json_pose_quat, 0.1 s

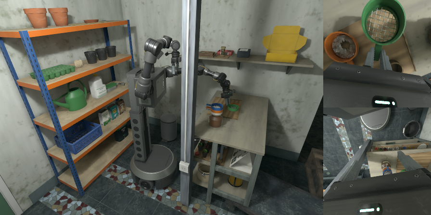R 285 -20 504, 0 0 -100, 0 100 0, 110. L 748 288 92, 24 -24 -94, -70 -71 1, 17. Base. Camera 691 -1516 969, -30 83 -47, 95 32 -4
{"right": {"position": [0.285, -0.020, 0.504], "rotation": [0.000, 0.000, -1.000, 0.000], "gripper": 0.110}, "left": {"position": [0.748, 0.288, 0.092], "rotation": [0.068, 0.912, -0.372, 0.159], "gripper": 0.017}, "base": [0.000, 0.000, 0.000]}

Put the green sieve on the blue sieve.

{"left": {"position": [0.747, 0.286, 0.097], "rotation": [0.067, 0.912, -0.372, 0.160], "gripper": 0.000}}
